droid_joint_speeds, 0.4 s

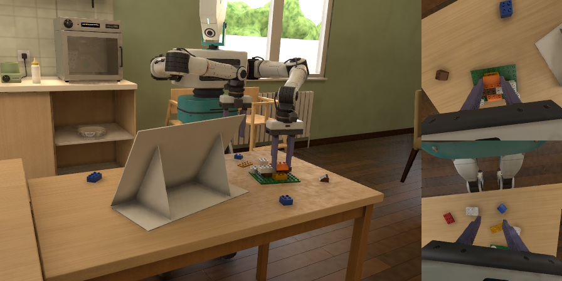R joints 98 13 -96 120 -85 82 -61, 289 -2 118, 0 0 -100, 22 98 0, 62. L joints 95 6 -112 59 -74 75 37, 561 44 64, 0 0 -100, -22 -97 0, 46. Torso joints 272. Base. Camera 1562 -798 482, -85 46 -26, 46 88 4

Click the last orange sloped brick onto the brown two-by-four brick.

[0.00, 0.00, 0.00, 0.00, 0.00, 0.00, 0.00, 0.51, -0.06, -0.01, -0.02, -0.01, -0.03, -0.06, 0.01, 0.71, 0.000, 0.000, 0.000, 0.000]
